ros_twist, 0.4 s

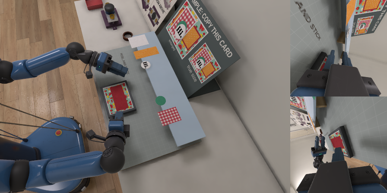R 563 -119 945, 26 81 -53, -16 -50 -85, 0. L 636 73 950, 79 -51 -35, 26 -25 93, 27. Base. Camera 561 -385 1630, 17 41 -90, 95 -32 3

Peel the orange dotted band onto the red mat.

right_twist: {linear: {x: 0.000, y: 0.000, z: 0.000}, angular: {x: 0.00, y: 0.00, z: 0.00}}
right_gripper: {position: 0.000}
left_twist: {linear: {x: 0.057, y: 0.084, z: 0.008}, angular: {x: -0.14, y: -0.18, z: 0.67}}
left_gripper: {position: 0.027}
cmd_vel: {linear: {x: 0.000, y: 0.000}, angular: {z: 0.000}}
